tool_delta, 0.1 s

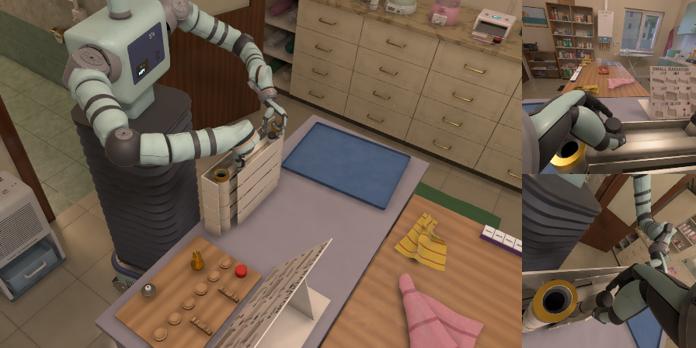R -30 870 953, 0 100 0, 4 0 100, 22, tips 13 16 104, 13 63 105, 5 37 62. L 70 869 1096, -27 67 -69, -93 0 36, 21, tips 13 -15 104, 13 -63 105, 5 -36 62. Base. Camera 1968, 3 69 72, 100 -4 0

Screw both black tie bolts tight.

R500502500500500446501t500500500i500500500m500500500 L500500499500500500500t500500500i500501500m500500500 B500500500
